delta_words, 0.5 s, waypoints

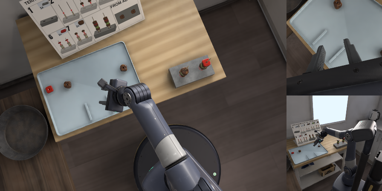R -163 902 106, -60 79 9, 15 0 99, 42. Base. Camera 1869, -1 99 12, 100 1 0

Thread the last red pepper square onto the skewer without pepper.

R left 190 down 38 near 5 ccw 30 B500500500
